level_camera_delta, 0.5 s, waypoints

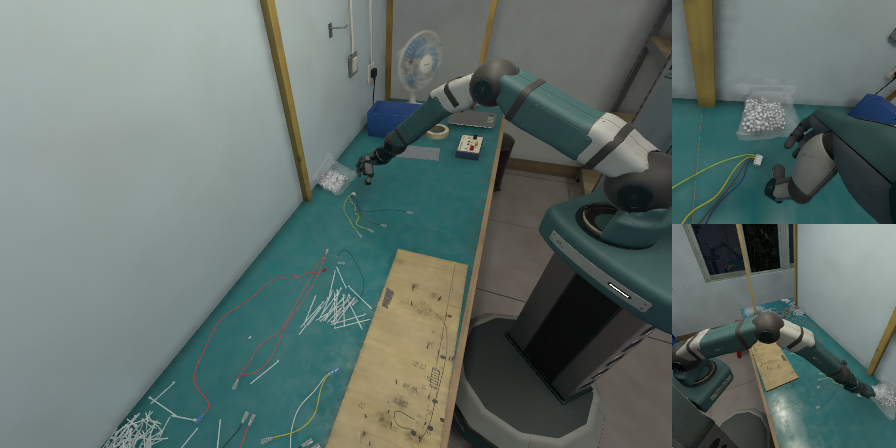R 38 706 1003, -28 96 -10, -35 0 94, 17, tips 17 24 107, 17 69 108, 6 44 74. Camera 775, -6 68 74, 100 8 0

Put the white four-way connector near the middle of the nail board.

R467573507501492496499t500500500i499500500m500500501
